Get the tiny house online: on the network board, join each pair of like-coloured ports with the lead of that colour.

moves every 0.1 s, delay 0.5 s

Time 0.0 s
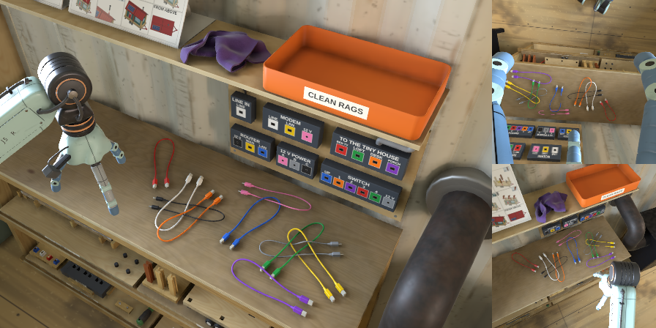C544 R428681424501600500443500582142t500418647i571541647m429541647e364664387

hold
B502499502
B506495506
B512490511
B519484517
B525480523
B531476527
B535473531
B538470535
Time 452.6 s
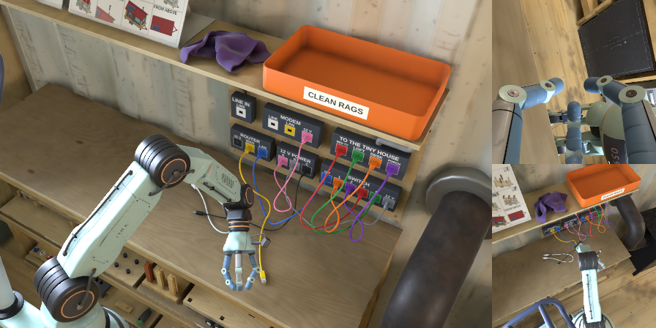C544 R501802444504556417410465472028t500478646i519511647m481511647e455702462

R522511530503499500500
R519516522502499500500
R513520510
R507520500
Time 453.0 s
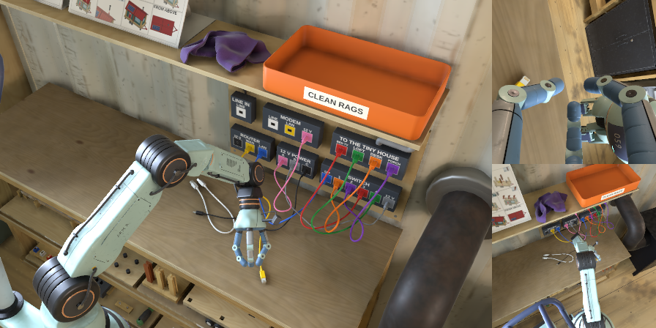C544 R509796460504561421411467470028t500478646i519511647m481511647e454704465

R503513497
hold
hold
hold
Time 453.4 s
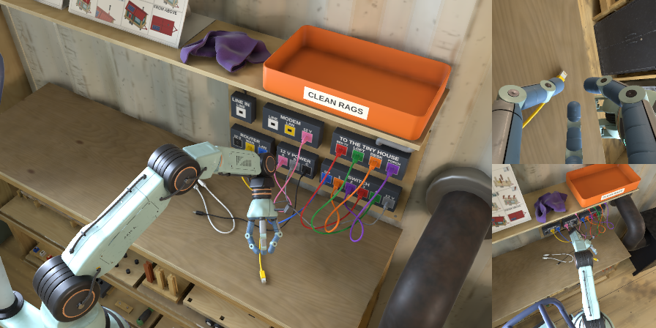C544 R518801472505564423411468468028t500478646i519511647m481511647e459717470

R496505496497496500500t500498500i501501500m498501500
R492510493494491500500
R490511492493490499500
R491510491494490499500
R495511490496494500500
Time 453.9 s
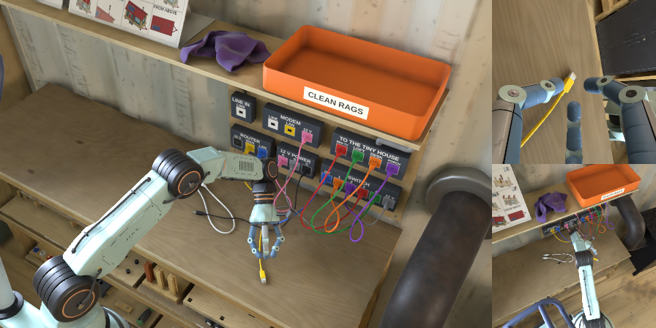C544 R519806471505564423411468468028t500478646i519511647m481511647e461721471

R500512490
R502512492500500500500
R502510494
R501509496
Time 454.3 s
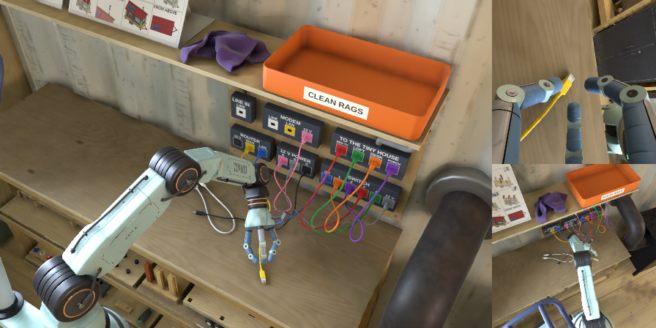C544 R517809469513558420414466461031t500476646i520512647m479512647e459720472

R501509498
hold
R500502500
hold
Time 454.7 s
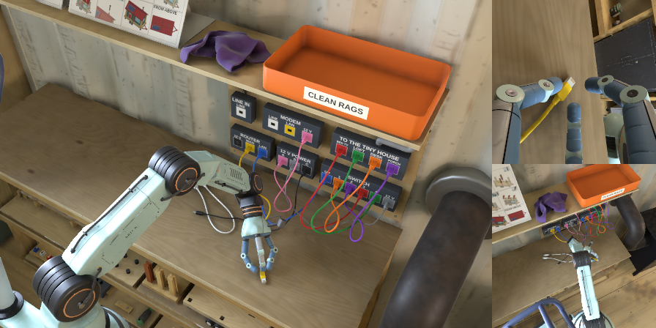C544 R516814465518555419417464458032t500476646i520512647m479512647e459721473

hold
Rt500511500i490494500m508493501
R500502499
R500503499t500512500i490494500m509493500
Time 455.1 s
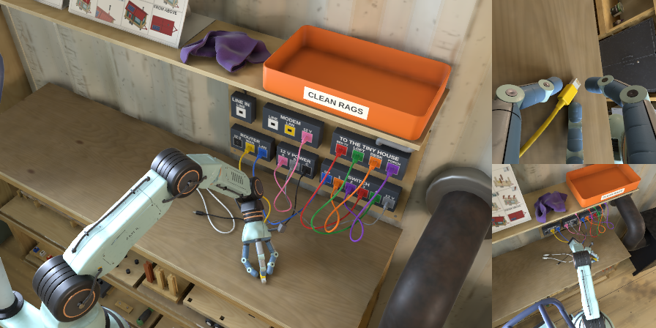C544 R516817464518555419417464458031t500476646i520512647m481513646e460723473

R500502500t500503499i496498498m503497498
R500502500t500505497i494497496m506494495
R500503500t500507495i491495493m510491492
Rt500508496
Rt500508496i494496497m510489494
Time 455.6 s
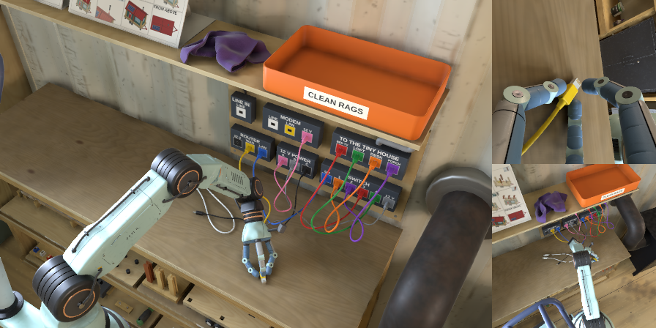C544 R516818464518555419417465458017t500483647i515508647m486509647e460723473

R499499500i497498499m509489494
R499496500
Rt500507497i499500500m507489495
Rt500505498i501501501m505490496
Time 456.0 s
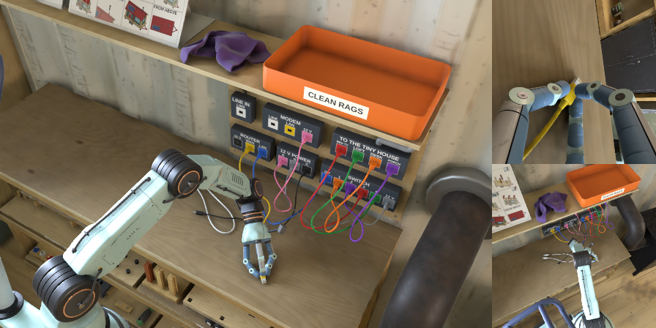C544 R516818464518555419417465458008t500486646i507504643m489510646e460723473

hold
hold
Rt500504498i503502502m502493498
R500496501t500505498i502501501m503492497
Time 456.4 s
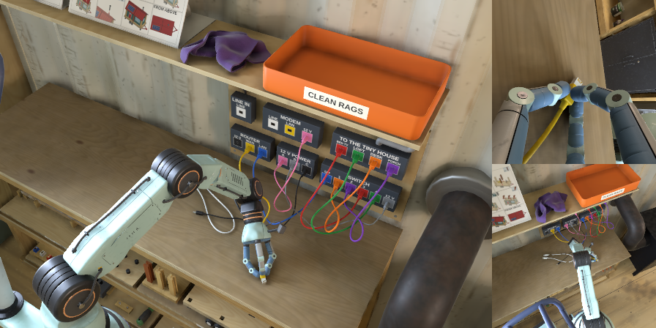C544 R516818464518555419417465458005t500486646i503502642m490510646e460723473

R500488502i501500500m504492497
R499479503501498499500
R498473504501493497500t500506497
R497470503502487494500
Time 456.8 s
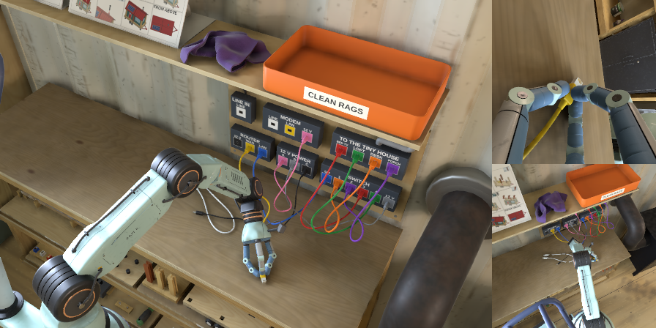C544 R516817464518555419417465458006t500485646i504503642m489509646e460722473

R497470503504481492500
R496471503505478492500
R496473503507478492500
R496474503508477493500
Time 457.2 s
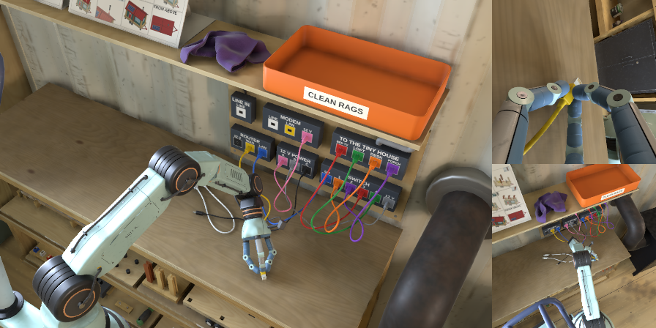C544 R516812464519556419417465456008t500485646i505503643m488508647e458718472

R497474503509477494500
R497474503510478494500
R497473503511479495500
R498472504512479496500
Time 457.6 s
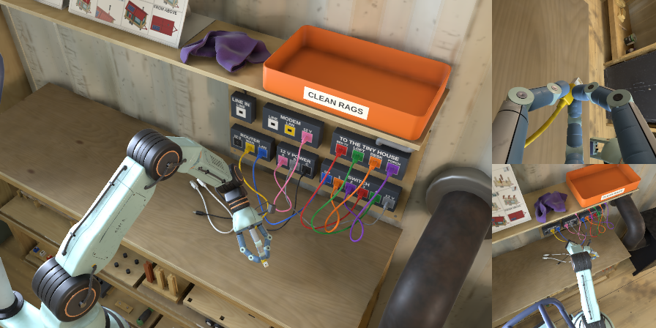C544 R515800466545556430428476435008t500485646i505503643m488508647e447701468

R499471505512478496500
R498470506511478496500
R499468508509478496500
R500468510507478496500
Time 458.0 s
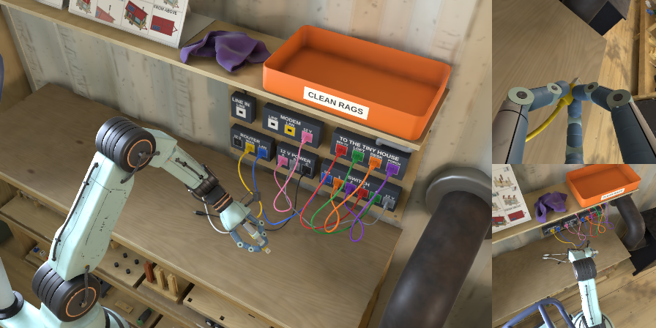C544 R515788469570558459454493412008t500485646i505503643m488508647e435683456

R500468512505478495500i499500500m506492496
R500469513503479495500
R501471515500480494500
R502472517498480493500
